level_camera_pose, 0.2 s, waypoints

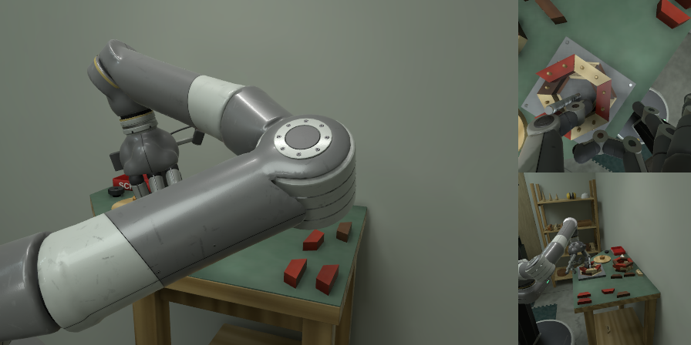R -157 274 693, 26 97 5, 20 0 -98, 71, tips 0 -33 176, 30 126 155, 0 61 181, -30 -25 119. Camera 336, 0 25 97, 100 -1 0
R461569423526597505520500402071t500500500i500500500m500500500r500500500

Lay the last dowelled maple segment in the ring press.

R461568423526597505520500402083i500500501m500515498
